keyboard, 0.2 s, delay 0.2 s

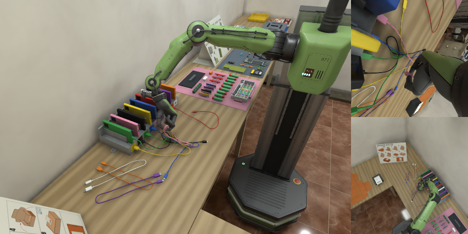R -65 685 750, -13 55 -83, 78 58 25, 0, tips 19 36 106, 18 58 107, 6 45 63, -10 43 56. Base. Camera 789, -2 63 78, 100 2 0

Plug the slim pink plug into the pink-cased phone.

> a13 f1 s5 k4 e3 j6 thumb 1 1 -1
